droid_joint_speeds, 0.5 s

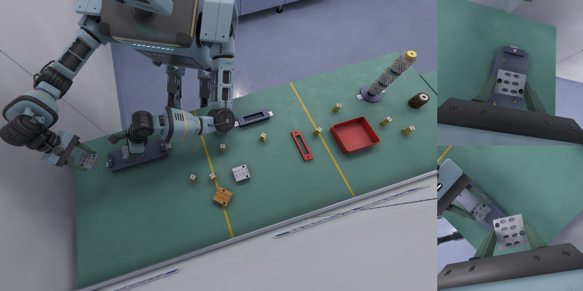R joints 110 21 -52 67 -100 100 -44, 643 -125 959, 5 36 -93, 100 -7 2, 55. L joints 84 13 -51 100 -128 83 4, 553 -42 865, 29 -52 -80, -87 -50 1, 55. Torso joints 347. Base. Camera 758 430 1647, -36 -13 -92, -23 97 -5

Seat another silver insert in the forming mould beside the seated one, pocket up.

[0.00, -0.01, 0.00, -0.01, 0.00, 0.00, 0.00, 0.59, -0.07, 0.02, -0.03, -0.02, -0.04, -0.09, -0.04, 0.59, 0.000, 0.000, -0.001, -0.001]
